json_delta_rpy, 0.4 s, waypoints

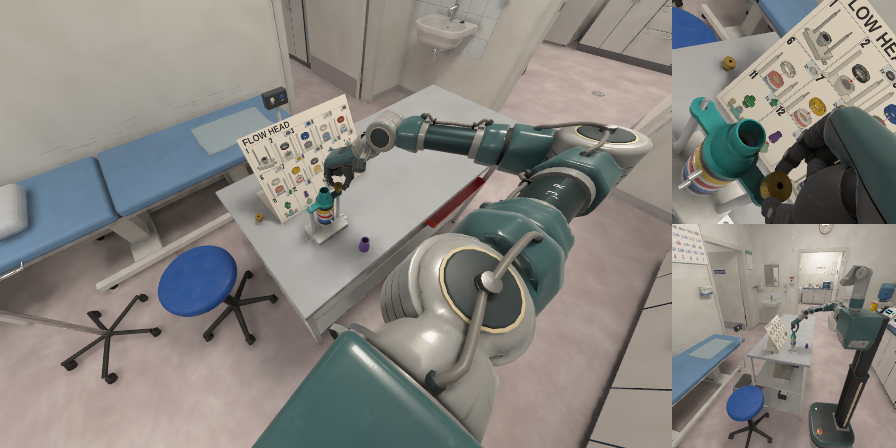R 401 -419 1033, 0 1 -100, 97 26 0, 11, tips 15 29 124, 16 65 126, 7 45 63, -11 43 56, -22 42 51. Base. Head -49 55. Camera 98 -59 1513, 37 -43 -82, -76 -65 0

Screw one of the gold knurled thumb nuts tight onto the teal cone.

{"arm": {"position": {"x": -0.9, "y": -0.9, "z": 0.5}, "rotation": {"roll": -0.1, "pitch": 0.3, "yaw": -17.6}, "grip": 0.00, "thumb": {"thumb_x": 0.8, "thumb_y": 9.9, "thumb_z": -2.7}, "index": {"index_x": 1.3, "index_y": -10.6, "index_z": -3.1}, "middle": {"middle_x": 0.0, "middle_y": 0.0, "middle_z": -0.5}, "ring": {"ring_x": -0.2, "ring_y": 0.2, "ring_z": -0.3}, "little": {"little_x": 0.4, "little_y": 0.0, "little_z": 0.0}}, "base": {"forward": 0.1, "left": 0.5, "turn_left": 0.0}, "head": {"pan": 0.7, "tilt": -0.1}}
